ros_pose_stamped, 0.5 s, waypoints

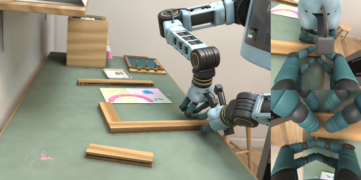R 265 -20 6, -13 -21 -97, 97 17 -17, 0, tips 19 -3 108, 19 6 108, -19 5 109, -19 -5 109. L 263 64 29, 3 -84 -54, -98 -14 17, 4, tips 19 10 131, 19 -10 131, -19 -10 131, -19 10 131. Base. Camera 645 892 396, -16 -94 -31, -99 14 10
right_pose: {position: {x: 0.2650, y: -0.0202, z: 0.0063}, orientation: {x: 0.633, y: 0.764, z: -0.126, w: 0.017}}
right_gripper: {position: 0.0000}
right_thumb: {thumb_x: 0.0186, thumb_y: -0.0033, thumb_z: 0.1080}
right_index: {index_x: 0.0186, index_y: 0.0057, index_z: 0.1078}
right_middle: {middle_x: -0.0186, middle_y: 0.0052, middle_z: 0.1087}
right_ring: {ring_x: -0.0186, ring_y: -0.0050, ring_z: 0.1086}
left_pose: {position: {x: 0.2629, y: 0.0645, z: 0.0291}, orientation: {x: 0.689, y: -0.543, z: 0.309, w: 0.367}}
left_gripper: {position: 0.0043}
left_thumb: {thumb_x: 0.0187, thumb_y: 0.0103, thumb_z: 0.1310}
left_index: {index_x: 0.0186, index_y: -0.0102, index_z: 0.1312}
left_middle: {middle_x: -0.0186, middle_y: -0.0101, middle_z: 0.1310}
left_ring: {ring_x: -0.0186, ring_y: 0.0101, ring_z: 0.1310}
base: {forward: 0.0000, left: 0.0000, turn_left: 0.000}

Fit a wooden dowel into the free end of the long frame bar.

right_pose: {position: {x: 0.2649, y: -0.0166, z: 0.0062}, orientation: {x: 0.633, y: 0.764, z: -0.126, w: 0.017}}
right_thumb: {thumb_x: 0.0186, thumb_y: 0.0037, thumb_z: 0.1020}
right_index: {index_x: 0.0186, index_y: -0.0048, index_z: 0.0987}
right_middle: {middle_x: -0.0186, middle_y: -0.0073, middle_z: 0.0987}
right_ring: {ring_x: -0.0186, ring_y: 0.0063, ring_z: 0.0992}
left_pose: {position: {x: 0.2636, y: 0.0634, z: 0.0286}, orientation: {x: 0.688, y: -0.543, z: 0.310, w: 0.368}}
left_thumb: {thumb_x: 0.0187, thumb_y: 0.0101, thumb_z: 0.1312}
left_index: {index_x: 0.0186, index_y: -0.0101, index_z: 0.1317}
left_middle: {middle_x: -0.0186, middle_y: -0.0116, middle_z: 0.1319}
left_ring: {ring_x: -0.0186, ring_y: 0.0101, ring_z: 0.1311}
